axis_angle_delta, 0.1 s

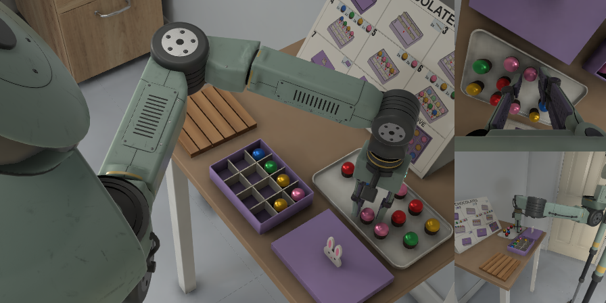R 727 -35 39, 0 0 -100, -47 88 0, 32. Base. Camera 99 -472 1054, 36 53 -76, 82 -57 0

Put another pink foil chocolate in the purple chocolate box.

position: 0.0 0.0 0.0; gripper: 2.5
base: 0.0 0.0 0.0
